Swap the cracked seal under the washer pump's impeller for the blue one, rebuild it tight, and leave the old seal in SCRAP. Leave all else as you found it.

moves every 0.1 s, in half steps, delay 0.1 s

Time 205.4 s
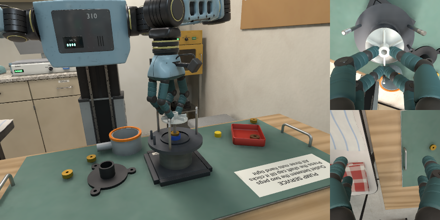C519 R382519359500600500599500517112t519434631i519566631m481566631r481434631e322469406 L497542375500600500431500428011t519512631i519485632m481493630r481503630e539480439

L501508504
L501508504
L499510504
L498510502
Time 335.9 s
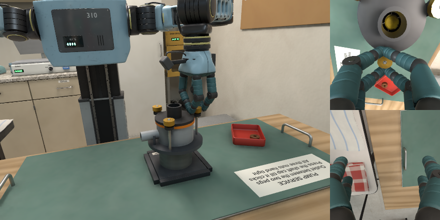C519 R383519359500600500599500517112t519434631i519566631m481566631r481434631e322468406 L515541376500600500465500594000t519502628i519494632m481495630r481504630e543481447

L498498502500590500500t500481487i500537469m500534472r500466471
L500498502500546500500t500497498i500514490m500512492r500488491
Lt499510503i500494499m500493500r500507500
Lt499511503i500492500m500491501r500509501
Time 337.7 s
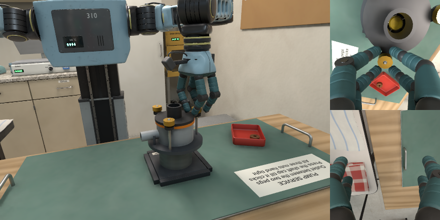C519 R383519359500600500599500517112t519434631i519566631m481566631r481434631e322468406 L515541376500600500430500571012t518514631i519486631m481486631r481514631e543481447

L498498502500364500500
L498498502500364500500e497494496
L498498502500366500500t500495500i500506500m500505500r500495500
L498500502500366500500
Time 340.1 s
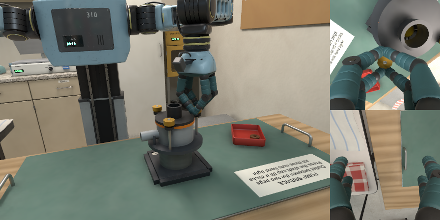C519 R383519359500600500599500517112t519434631i519566631m481566631r481434631e322468406 L515541376500600500431500572000t519502628i519494632m481497630r481504630e543481447

L498498502500636500500
L500498502500634500500
L500500502500628500500t500472479m500542459r500458458
L498498502500590500500t500480486i500537468m500534472r500466471
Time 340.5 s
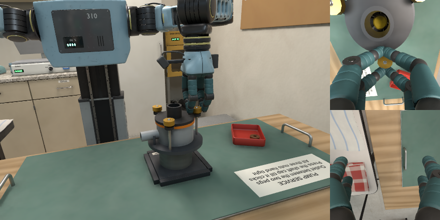C519 R383519359500600500599500517112t519434631i519566631m481566631r481434631e322468406 L515541376500600500505500600000t519500627i519495632m481496630r481505631e543481447

Lt500499499i500514490m500511492r500488491
L500498502500514500500t500512504i500494499m500492501r500506500
Lt500513504i500492499m500490501r500508500
hold
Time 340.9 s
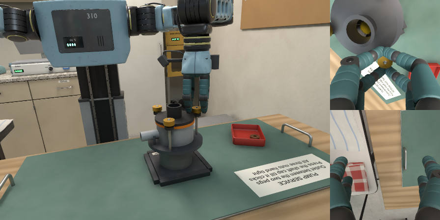C519 R383519359500600500599500517112t519434631i519566631m481566631r481434631e322468406 L515541376500600500525500597001t519509630i519491631m481491630r481509630e543482447

Lt500506502r500505501
hold
L498500502t500501500
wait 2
L498480502t500509500i500491500m500491500r500509500
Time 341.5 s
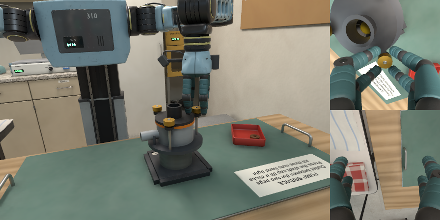C519 R383519359500600500599500517112t519434631i519566631m481566631r481434631e322468406 L515541376500600500525500597012t519514631i519486631m481486631r481514631e543482447

L500462502500496500500
L503448506500476500500m500492500r500508500e498476498
L505446507500452500500
L506460511500422500500
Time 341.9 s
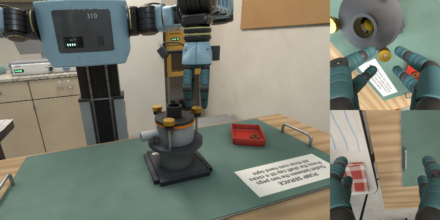C519 R383519359500600500599500517112t519434631i519566631m481566631r481434631e322468406 L516534376500600500513500599029t519523631i519477631m481478631r481522631e543478448

L508480513500402500500
L510494515500394500500
L510500513500396500500
L510504513500406500500
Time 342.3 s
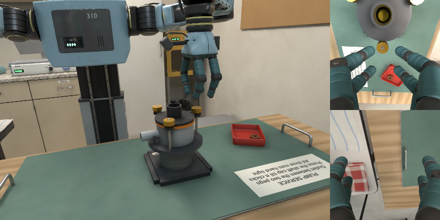C519 R383519359500600500599500517112t519434631i519566631m481566631r481434631e322468406 L517531378500600500454500589030t519523631i519477631m481477631r481523631e544478450

L508512511500422500500
L503522508500450500500
L501528504500476500500
L498522502500492500500
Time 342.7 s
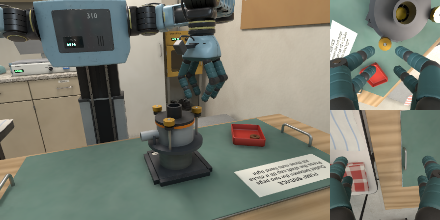C519 R383519359500600500599500517112t519434631i519566631m481566631r481434631e322468406 L518534379500600500426500568030t519523631i519477631m481477631r481523631e545479451

L498512502
hold
hold
hold
L500508502
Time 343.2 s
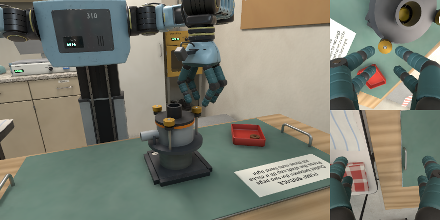C519 R383519359500600500599500517112t519434631i519566631m481566631r481434631e322468406 L518536379500600500425500566030t519523631i519477631m481477631r481523631e545480451

L500518502
L498522502
L499520504
L498514502
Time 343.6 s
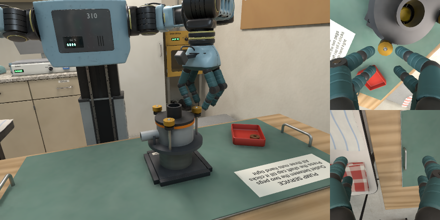C519 R383519359500600500599500517112t519434631i519566631m481566631r481434631e322468406 L518539379500600500425500566030t519523631i519477631m481477631r481523631e545481451

L498510502
hold
hold
hold
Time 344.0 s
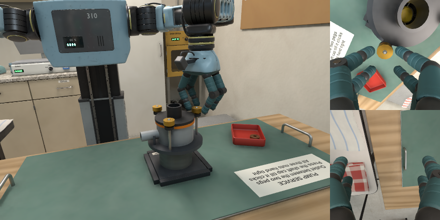C519 R383519359500600500599500517112t519434631i519566631m481566631r481434631e322468406 L518541379500600500425500566030t519523631i519477631m481477631r481523631e545481451

Lt500495500i500505500m500505500r500494500
hold
Lt500495500i500505500m500505500r500494500
Lt500495500i500505500m500505500r500494500
Lt500499500i500499500m500505500r500494500
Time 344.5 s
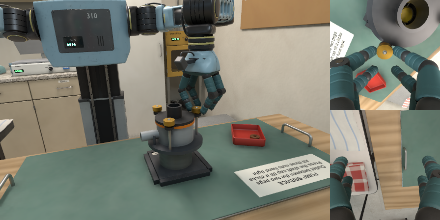C519 R383519359500600500599500517112t519434631i519566631m481566631r481434631e322468406 L518541379500600500425500566022t519519631i519480631m481482631r481517631e545481451

Lm500505500r500494500
Lm500505500r500494500
Li500501500m500505500r500494500
Lm500505500r500494500
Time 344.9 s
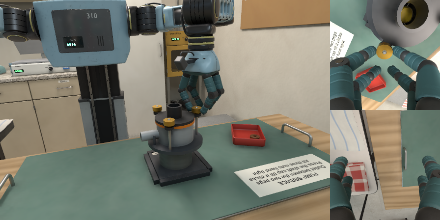C519 R383519359500600500599500517112t519434631i519566631m481566631r481434631e322468406 L518541379500600500425500566023t519519632i519479631m481487631r481511631e545481451

Lm500505500r500494500
Lm500505500
Lt500498500i500502500r500499500
Lt500485494i500522491m500520489r500480488
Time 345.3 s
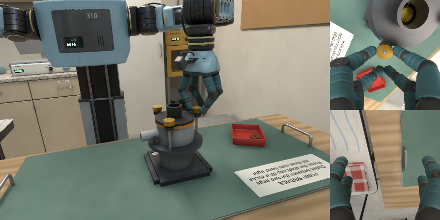C519 R383519359500600500599500517112t519434631i519566631m481566631r481434631e322468406 L518541379500600500425500566022t519519632i519480632m481492632r481506632e545481451

Lt500472485i500540476m500536472r500464471
Lt500465477i500548461m500543457r500456455
L500498502i500547462m500542458r500457456
Lt500467479m500542459
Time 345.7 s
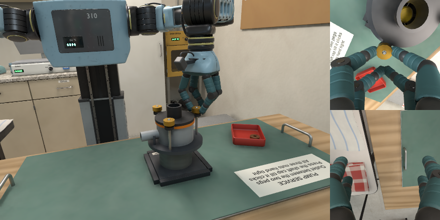C519 R383519359500600500599500517112t519434631i519566631m481566631r481434631e322468406 L518541379500600500425500567017t519515630i519482631m481495630r481504630e545481451

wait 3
L502498500500508500500
L504498499500524500500
L506498497500538500500e497494494
L505498495500544500500
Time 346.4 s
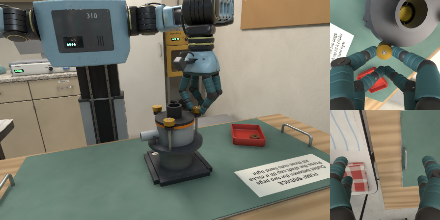C519 R382519359500600500599500517112t519434631i519566631m481566631r481434631e322468406 L518541379500600500431500572017t519515630i519482631m481495630r481504630e545481451

L505498495500546500500
L505498495500546500500
L503498493500548502500
L503498493500548502500
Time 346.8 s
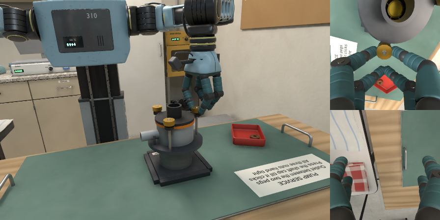C519 R382519359500600500599500517112t519434631i519566631m481566631r481434631e322468406 L519541378500600500453500588017t519515630i519482631m481495630r481504630e545481450

L503498493500548500500
L503498493498548500500
L501498494498546500500
L501498494500546500500
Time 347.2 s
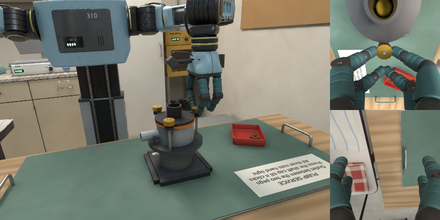C519 R383519359500600500599500517112t519434631i519566631m481566631r481434631e322468406 L520541377500600500481500598017t519515630i519482631m481495630r481504630e544481449

L499496492500548500500
L499496492500548500500
L499498494500540500500t499482492i500529485m500525483r500474482
Lt500499500i500499500m500499500r500499500
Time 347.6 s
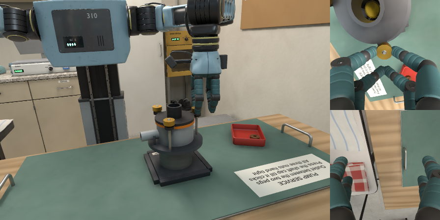C519 R383519359500600500599500517112t519434631i519566631m481566631r481434631e322468406 L520541376500600500509500600017t519515630i519482631m481495630r481504630e544482448

Lt500502500i500498500m500498500r500502500
Lt500503500i500496500m500497500r500504500
Lt500508500i500492500m500487500r500514500
Lt499509500m500486500r500516500
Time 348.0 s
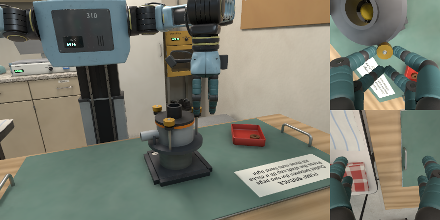C519 R383519359500600500599500517112t519434631i519566631m481566631r481434631e322468406 L520541375500600500515500599023t519519631i519480631m481492631r481507631e544482448

L498498502t499506500i500498500
Lt499499500i500502500r500508500
Lm500497500
hold
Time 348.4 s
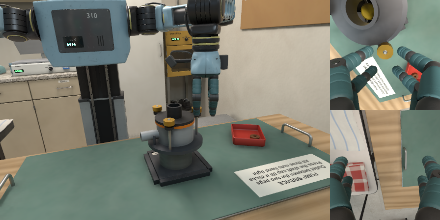C519 R383519359500600500599500517112t519434631i519566631m481566631r481434631e322468406 L520541375500600500515500599035t518526631i519475631m481479631r481521631e544481448

hold
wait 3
L500476502
L498456502500494500500
L493444497500464500500e495476495
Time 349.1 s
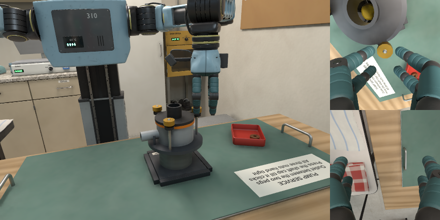C519 R383519359500600500599500517112t519434631i519566631m481566631r481434631e322468406 L520538375500600500515500599030t518523631i519477631m481477631r481523631e544481448

L489448492500428500500
L484464486500396500500
L481482483500378500500
L481494481500368500500
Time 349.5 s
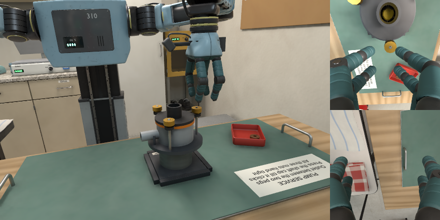C519 R383519359500600500599500517112t519434631i519566631m481566631r481434631e322468406 L517531373500600500462500593030t518523631i519477631m481477631r481523631e542478445

L481498483500366500500
L481500483498364500500e487494478
L479500483498364500500e484488476
L479500483498364500500
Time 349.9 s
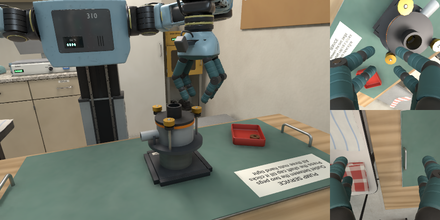C519 R383519359500600500599500517112t519434631i519566631m481566631r481434631e322468406 L514531369500600500407500535030t518523631i519477631m481477631r481523631e540477442

L479498483500364500500
L481498483500366500500
L481498483500366500500
L481498483500364500500
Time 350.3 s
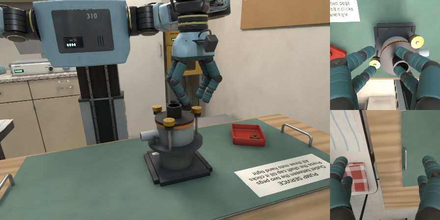C519 R382519359500600500599500517112t519434631i519566631m481566631r481434631e322468406 L511531366500600500406500465030t518523631i519477631m481477631r481523631e538476439

L479500483500364500500
L481500483500364500500
L479500483500366498500e478490475
L481498483500364498500
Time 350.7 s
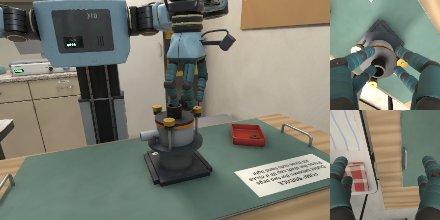C519 R383519359500600500599500517112t519434631i519566631m481566631r481434631e322468407 L508531362500600501471501404030t518523631i519477631m481477631r481523631e534475434

L481498483498364500500
L481498483498364500500
L481498483498364500500
L481498483500366500500
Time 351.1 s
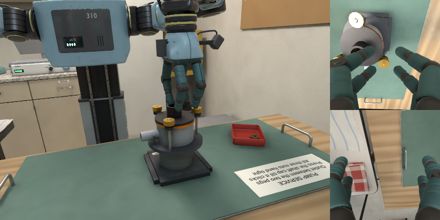C519 R382519359500600500599500517112t519434631i519566631m481566631r481434631e322468407 L504531358500600500551500414030t518523631i519477631m481477631r481523631e531474431

L481500483500366500500
L481500483500366500500e474492478
L482500485500370500500e475488480
L482500487498382500500e479492483
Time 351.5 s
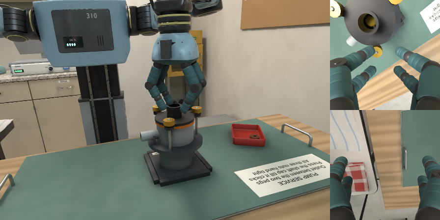C519 R382519359500600500599500517112t519434631i519566631m481566631r481434631e322468407 L501531355500600501595500468030t518523631i519477631m481477631r481523631e528474428

L484506488498400500500
L491520493500432500500
L496532499500462500500
L500526500
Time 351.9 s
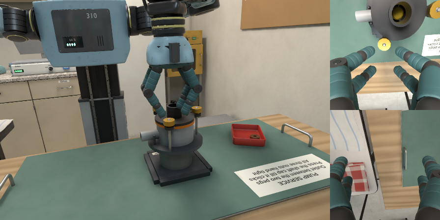C519 R382519359500600500599500517112t519434631i519566631m481566631r481434631e322468407 L499534353500600501597500524030t518523631i519477631m481477631r481523631e525474425

L500514502
hold
hold
hold
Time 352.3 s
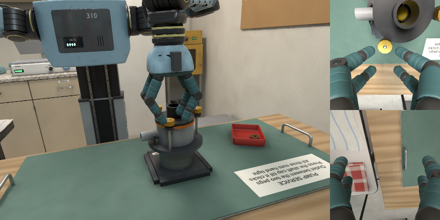C519 R382519359500600500599500517112t519434631i519566631m481566631r481434631e322468407 L499536353500600500597500526030t518523631i519477631m481477631r481523631e525474425

L498510502
L499518504
L499522504
L501518504
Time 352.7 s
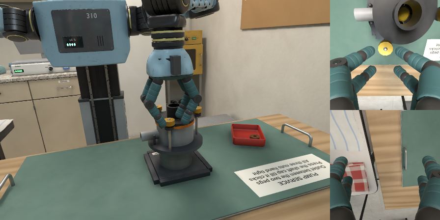C519 R382519359500600500599500517112t519434631i519566631m481566631r481434631e322468407 L499539353500600500597500526030t518523631i519477631m481477631r481523631e525475425

L500514502
L500510502
L500506502
hold
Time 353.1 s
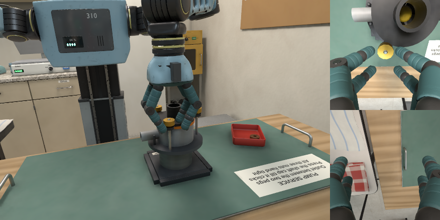C519 R382519359500600500599500517112t519434631i519566631m481566631r481434631e322468407 L499541353500600500597500526030t518523631i519477631m481477631r481523631e525476425

hold
Lt500496500i500505500m500504500r500495500
hold
Lt500496500i500505500m500504500r500495500
Lt500496500i500505500m500504500r500495500
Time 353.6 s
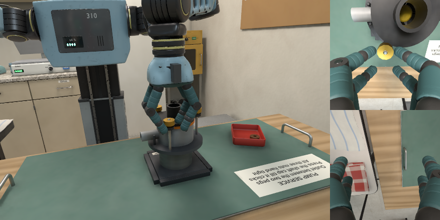C519 R382519359500600500599500517112t519434631i519566631m481566631r481434631e322468407 L499541353500600500597500526023t518520631i519480631m481480631r481519631e525476425

Lt500501500i500502500m500504500r500495500
Li500500499m500504500r500495500
Lm500504500r500495500
Lm500504500r500495500
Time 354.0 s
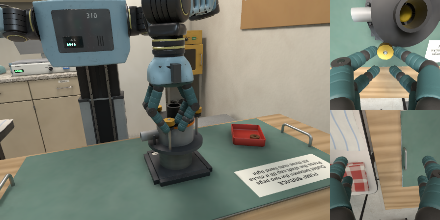C519 R382519359500600500599500517112t519434631i519566631m481566631r481434631e322468407 L499541353500600500597500526023t518521631i519481631m481484631r481514631e525476425

Lm500504500r500495500
Li500499500m500504500r500495499
Lm500504501r500495500
Lm500504500r500495500
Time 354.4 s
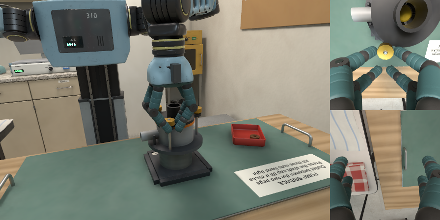C519 R382519359500600500599500517112t519434631i519566631m481566631r481434631e322468407 L499541353500600500597500526024t518521631i519480631m481489631r481508631e525476425

Lm500505500
Lm500505500
Lt500487496i500519493m500520490r500481489
Lt500496500i500504500m500504499r500498499
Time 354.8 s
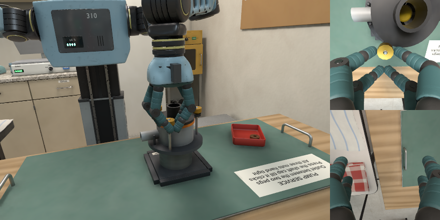C519 R382519359500600500599500517112t519434631i519566631m481566631r481434631e322468407 L499541353500600500597500526024t518520631i519480631m481493632r481506632e525476425

Lt500498500i500504499m500507497r500493497
Lt500484493i500525488m500527483r500474483
Lt500472484i500541472m500541465r500459465
Lt500468480i500546464m500545456r500456455
Lr500456456
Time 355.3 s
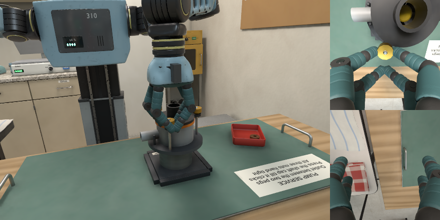C519 R382519359500600500599500517112t519434631i519566631m481566631r481434631e322468407 L499541353500600500597500526017t518517629i519483630m481495631r481504631e525476425

hold
Lt501470482
hold
L498496502500508500500
L494498503500522500500
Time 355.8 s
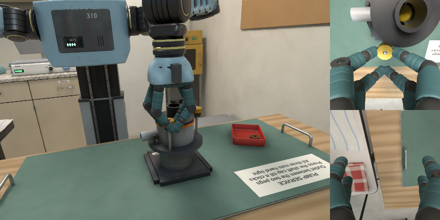C519 R383519359500600500599500517112t519434631i519566631m481566631r481434631e322468407 L499541353500600500597500526017t519516629i519483630m481495631r481504631e525476425

L492498503500536500500
L490498503500544500500
L490498503500546500500
L490496503500548500500
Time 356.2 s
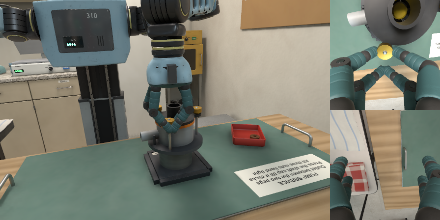C519 R383519359500600500599500517112t519434631i519566631m481566631r481434631e322468407 L498541353500600500600500505017t519516629i519483630m481495631r481504631e525477425

L490496503500548500500
L491498505500548500500
L491498505500546500500
L491498505500546500500
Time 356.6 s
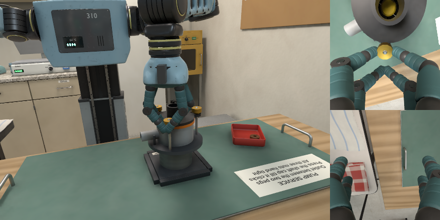C519 R383519359500600500599500517112t519434631i519566631m481566631r481434631e322468407 L497541353499600500597501476017t519516629i519483630m481495631r481504631e525477424

L491498505500546498500
L491496507500546498500
L491496507500548500500
L493498507500548500500
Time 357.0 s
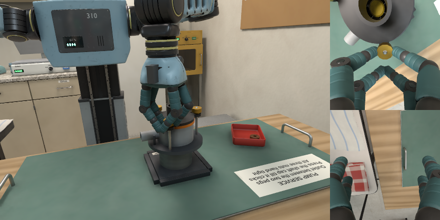C519 R383519359500600500599500517112t519434631i519566631m481566631r481434631e322468407 L495541353500600500587500450017t519516629i519483630m481495631r481504631e525478424

L493498507500538500500t499483493i500527486m500527482r500473482
L495496507500522500500t500501500i500501500m500499500r500500499
Lt500502500i500498500m500498500r500502500
Lt500503500i500496500m500496500r500504500
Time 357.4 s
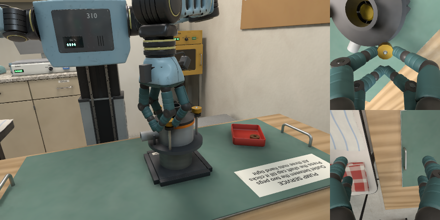C519 R383519359500600500599500517112t519434631i519566631m481566631r481434631e322468407 L494541354500600500575501433020t519519630i519483630m481493631r481505631e525478424

L500498502t500506500i500492500m500488500r500512500
Lt499508501i500492501m500485500r500516500
Li500497501
Lt500500501i500501501
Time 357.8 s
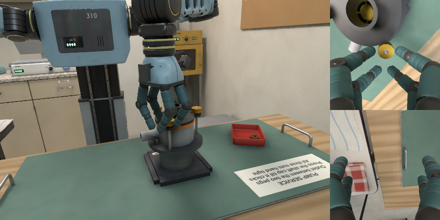C519 R382519359500600500599500517112t519434631i519566631m481566631r481434631e322468407 L494541354500600501574501433034t519526630i519475631m481482631r481517631e525478424

Lt500496500i500502500
Lt500496500
hold
hold
